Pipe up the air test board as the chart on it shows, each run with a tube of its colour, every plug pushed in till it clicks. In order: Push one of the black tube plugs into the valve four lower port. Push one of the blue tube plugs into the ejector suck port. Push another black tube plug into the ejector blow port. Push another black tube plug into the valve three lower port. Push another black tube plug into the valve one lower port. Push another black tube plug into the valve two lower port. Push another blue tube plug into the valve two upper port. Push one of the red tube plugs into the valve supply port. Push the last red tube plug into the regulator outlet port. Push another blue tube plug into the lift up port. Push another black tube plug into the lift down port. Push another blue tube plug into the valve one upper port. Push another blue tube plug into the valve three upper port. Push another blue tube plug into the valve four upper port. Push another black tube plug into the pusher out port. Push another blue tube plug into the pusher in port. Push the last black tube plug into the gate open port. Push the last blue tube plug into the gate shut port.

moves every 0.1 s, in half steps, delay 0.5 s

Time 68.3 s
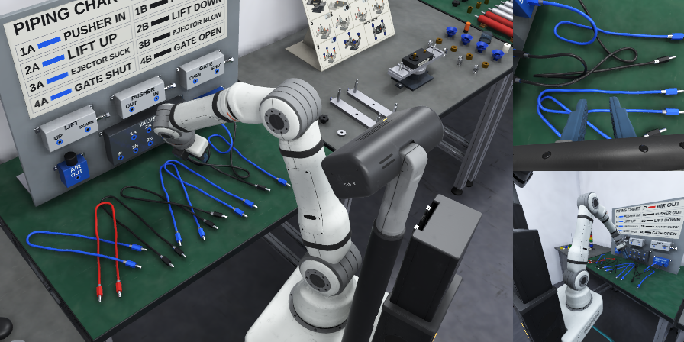C543 R474778549527587541583501444028e524679480

R523536463499570498500
R522542461499570498500
R519542468500560500500
R515536475500542500500
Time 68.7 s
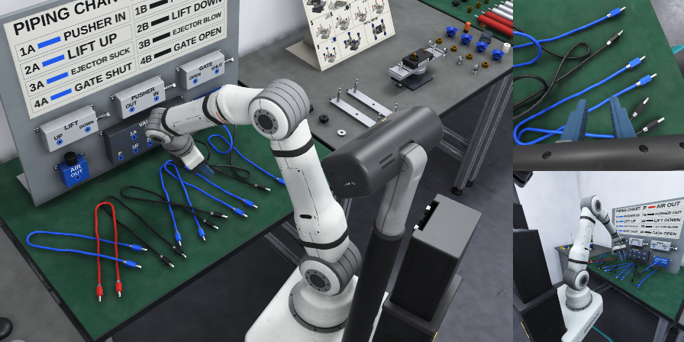C543 R480782540545586523545500411028e518682483

R507524486500524500500
hold
hold
hold
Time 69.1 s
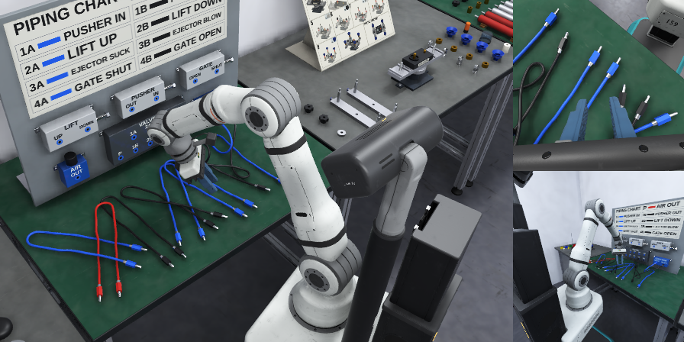C543 R485790532551586498496500400028e515685488

hold
R500510490499502503500
R503520479500504507500
R504528473500504507500
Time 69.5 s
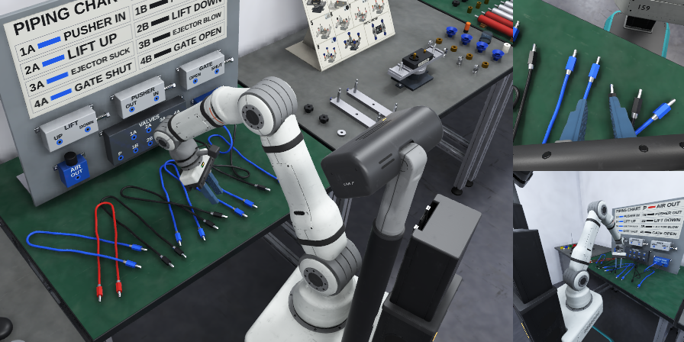C543 R487795529550586488475501403028e514687491

R502530474502504506500
R500538483501502504500
R500540490
R501532497
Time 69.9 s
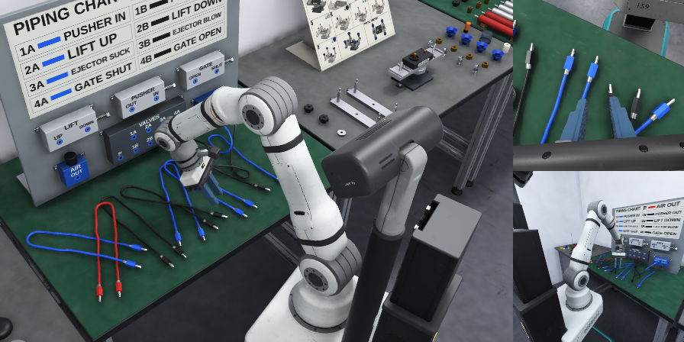C543 R487797527549586487474500403028e514687491

R500520500
hold
R500504500
hold
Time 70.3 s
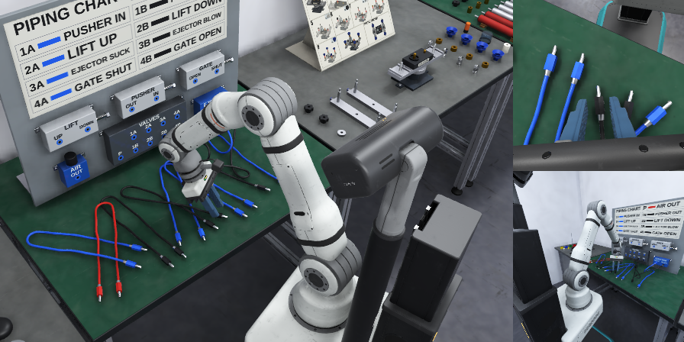C543 R487803523545588487473500404028e514686490

hold
R500504500500500500472
hold
hold
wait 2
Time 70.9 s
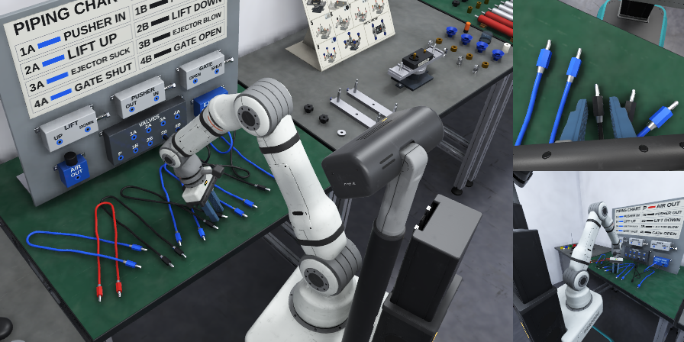C543 R487807523545588487472500404028e512688492

hold
R502502499
R502500499
R502484499
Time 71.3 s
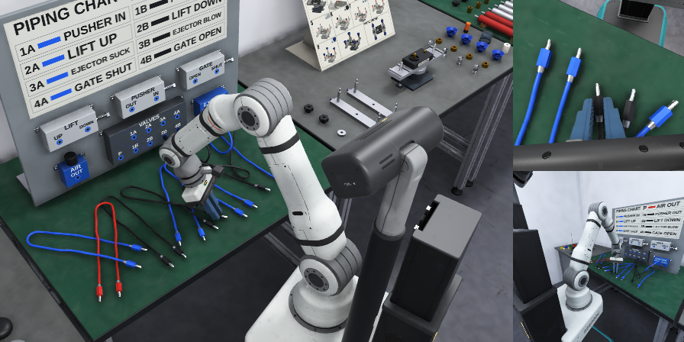C543 R487807523545588487472500404012e512688492

R502460499
R493436507500486500500
R476422518500464500500
R462424526500444500500
R457438529501434497500
R455452530501430497500
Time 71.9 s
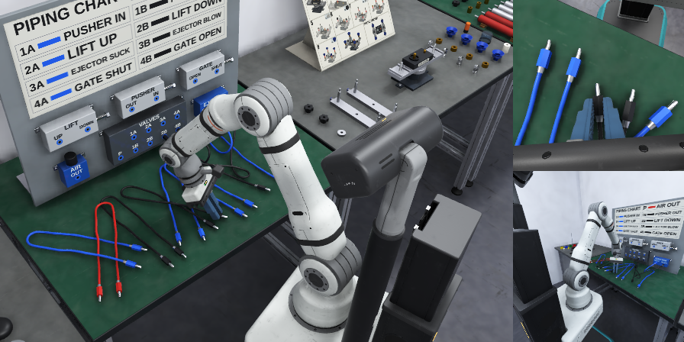C543 R487806523545588487472499404011e512688492

R454460531502428499500
R454464531500428500500
R454470531500430500500
R452476532502430499500
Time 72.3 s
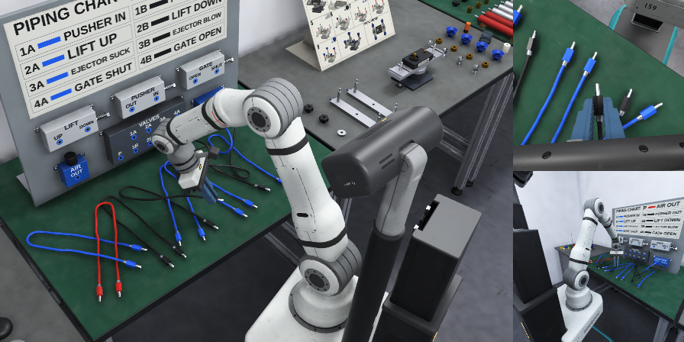C543 R483792526546589497494499400011e516684486

R454482531502430499500
R452490530500430500500
R452500530500430500500
R452508530501428502500
